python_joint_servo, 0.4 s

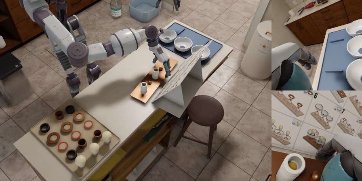R joints 92 -2 -85 83 33 -89 84, 712 288 46, -1 0 -100, 100 -4 -1, 119, tips 21 -14 152, 34 128 154, 9 130 155. L joints 116 119 -93 137 56 -76 67, 382 612 194, 0 0 -100, -70 -71 0, 119, tips 22 14 152, 34 -130 153, 9 -130 155. Torso joints 489. Camera 1557 -551 1267, -50 38 -78, 60 80 0
right.servo_j([1.612, -0.028, -1.483, 1.440, 0.584, -1.558, 1.474])
right.gripper.move(0.119)
right.move_thumb(0.021, -0.014, 0.152)
right.move_index(0.034, 0.128, 0.154)
right.move_middle(0.009, 0.130, 0.155)
left.servo_j([2.033, 2.086, -1.621, 2.394, 0.975, -1.326, 1.162])
left.gripper.move(0.119)
left.move_thumb(0.022, 0.014, 0.152)
left.move_index(0.034, -0.130, 0.153)
left.move_middle(0.009, -0.130, 0.155)
torso.move(0.489)

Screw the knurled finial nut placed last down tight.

right.servo_j([1.610, -0.029, -1.484, 1.440, 0.582, -1.558, 1.476])
right.gripper.move(0.096)
right.move_thumb(0.021, 0.003, 0.154)
right.move_index(0.033, 0.116, 0.155)
right.move_middle(0.009, 0.118, 0.155)
left.move_index(0.033, -0.130, 0.153)
